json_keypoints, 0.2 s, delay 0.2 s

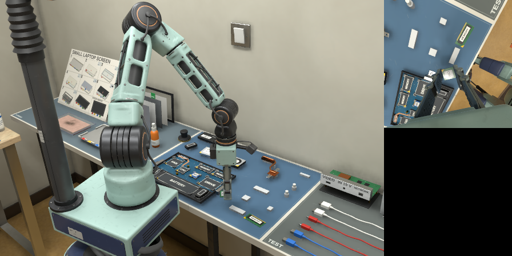R 340 -128 844, 1 0 -100, -89 -45 0, 34. Base. Camera -665 -659 1655, 75 49 -45, 52 -85 -6
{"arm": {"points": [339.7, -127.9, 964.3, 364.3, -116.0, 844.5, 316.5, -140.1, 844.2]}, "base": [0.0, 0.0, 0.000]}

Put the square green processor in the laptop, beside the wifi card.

{"arm": {"points": [369.6, -58.1, 967.5, 379.9, -35.7, 847.6, 361.3, -80.0, 847.4]}, "base": [-0.1, 0.1, 0.000]}
